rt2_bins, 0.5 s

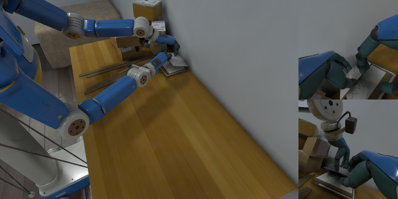R 653 15 823, 59 51 -63, 76 -8 64, 30, tips 15 24 124, 21 69 125, 4 69 125. L 725 51 818, 24 -8 -97, -92 30 -25, 32, tips 15 -22 125, 21 -69 125, 4 -69 125. Base. Camera 249 -641 1353, 30 62 -72, 88 -47 -4

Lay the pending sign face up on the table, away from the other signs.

0 143 125 122 128 128 128 201 128 131 129 128 125 128 128 124 129 128 128 128 128 128 128 212 128 127 127 128 128 128 128 128 128 128 128 128
